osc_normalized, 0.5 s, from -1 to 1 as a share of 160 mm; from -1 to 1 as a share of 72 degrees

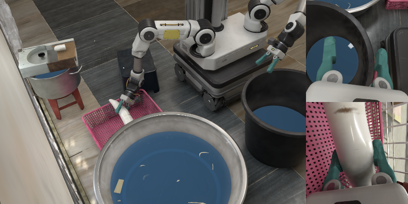R -1 -656 124, 38 -77 -52, 7 -53 84, 51. L 374 -69 416, 1 -74 -67, -96 18 -21, 72. Camera 1118 -979 1360, -63 29 -72, 49 87 -8

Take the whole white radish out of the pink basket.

[-0.167, -0.008, 0.552, -0.018, 0.032, 0.007, -0.15, 0.101, -0.293, 0.010, -0.087, -0.029, -0.089, -1.00]
